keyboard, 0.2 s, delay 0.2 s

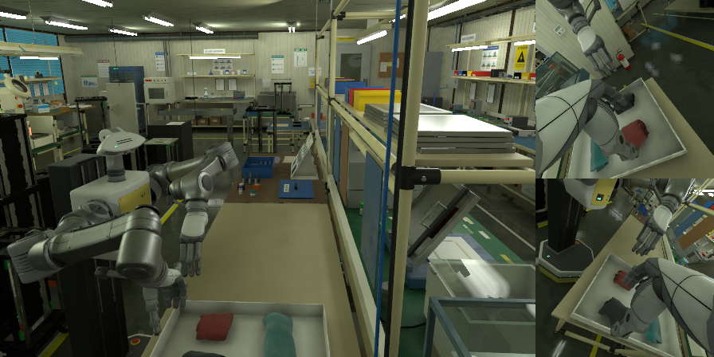R -247 550 809, 1 100 0, 15 -1 99, 83, tips 11 2 134, 25 101 135, 7 100 135, -12 101 131. L -230 550 1061, 0 100 1, -2 -1 100, 83, tips 11 -1 134, 25 -100 135, 7 -101 135, -12 -101 132. Base. Camera 1560, 0 27 96, 100 1 0

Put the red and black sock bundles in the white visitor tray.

R> r1 w2 L> r1 w2 x1
